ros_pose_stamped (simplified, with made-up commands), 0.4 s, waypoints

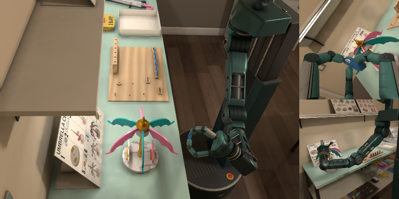R 473 358 327, 75 -66 -2, -9 -7 -99, 29, tips 0 -23 135, 20 11 135, -20 12 136. Base. Camera 881 903 1183, -27 -64 -72, -94 32 7
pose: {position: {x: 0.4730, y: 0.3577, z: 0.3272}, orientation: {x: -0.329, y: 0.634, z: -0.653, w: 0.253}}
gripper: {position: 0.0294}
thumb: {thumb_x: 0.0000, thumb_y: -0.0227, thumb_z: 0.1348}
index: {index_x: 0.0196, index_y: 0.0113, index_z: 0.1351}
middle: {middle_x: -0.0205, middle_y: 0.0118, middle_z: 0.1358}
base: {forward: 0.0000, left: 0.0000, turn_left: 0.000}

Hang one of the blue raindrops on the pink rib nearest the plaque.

pose: {position: {x: 0.4738, y: 0.3581, z: 0.2290}, orientation: {x: -0.329, y: 0.634, z: -0.653, w: 0.253}}
gripper: {position: 0.0145}
thumb: {thumb_x: 0.0000, thumb_y: -0.0230, thumb_z: 0.1352}
index: {index_x: 0.0175, index_y: 0.0099, index_z: 0.1344}
middle: {middle_x: -0.0175, middle_y: 0.0101, middle_z: 0.1342}
